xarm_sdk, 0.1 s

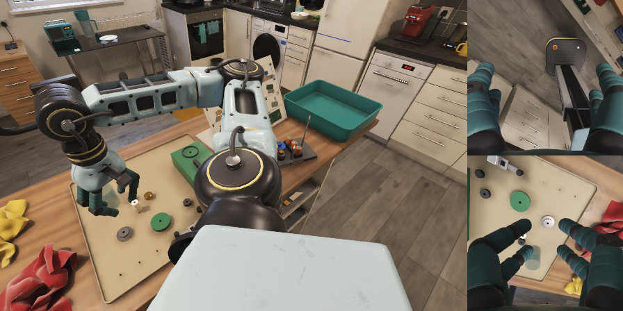R 347 -326 222, 1 1 -100, 40 92 1, 30, tips 19 -23 131, 19 23 131, -19 23 131, -19 -23 130. L 328 227 344, 0 0 -100, 0 -100 0, 112, tips 19 66 131, 19 -66 131, -19 -66 131, -19 66 131. Base. Head -83 44. Camera 62 -82 622, 9 -71 -69, -99 -12 0
right.set_servo_cartesian([346.7, -325.6, 222.0, 179.3, 0.3, 156.7])
right.set_gripper_position(227)
right.move_thumb(18.5, -22.9, 130.6)
right.move_index(18.6, 23.1, 130.5)
right.move_middle(-18.6, 22.9, 130.6)
right.move_ring(-18.6, -23.1, 130.4)
left.set_servo_cartesian([328.2, 226.9, 344.4, 179.9, 0.1, 0.1])
left.set_gripper_position(850)
left.move_thumb(18.6, 66.1, 131.0)
left.move_index(18.6, -66.1, 131.0)
left.move_middle(-18.6, -66.1, 131.0)
left.move_ring(-18.6, 66.1, 131.0)
base.move(0.0, 0.0, 0.0)
head.move(-83.1, 43.9)

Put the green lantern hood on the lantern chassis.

right.set_servo_cartesian([318.4, -402.5, 220.5, 180.0, 0.1, 150.2])
right.set_gripper_position(127)
right.move_thumb(18.5, -15.9, 128.6)
right.move_index(18.6, 12.1, 127.5)
right.move_middle(-18.6, 11.9, 127.6)
right.move_ring(-18.6, -13.1, 127.4)
left.set_servo_cartesian([328.4, 226.7, 344.4, 180.0, 0.0, 0.1])
base.move(0.0, 0.1, 0.0)
head.move(-82.9, 43.9)
